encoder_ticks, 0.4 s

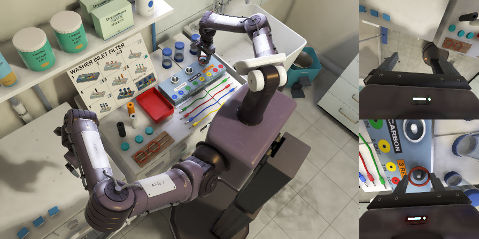R joints 91 55 -124 58 -61 17 19, 520 -510 85, 0 0 -100, 98 -20 0, 59. L joints -22 128 21 109 -71 30 129, 438 367 326, 0 0 -100, 0 -100 0, 110. Torso joints 851. Base. Camera -34 510 1320, 28 -43 -86, -79 -61 5
3082,2672,637,2707,1357,2246,2268,59,1793,3500,2288,3292,1235,2390,3513,110,851,0,0,2048

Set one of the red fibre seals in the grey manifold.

3044,2655,641,2678,1385,2254,2270,49,1792,3501,2289,3291,1235,2390,3513,110,851,0,0,2048
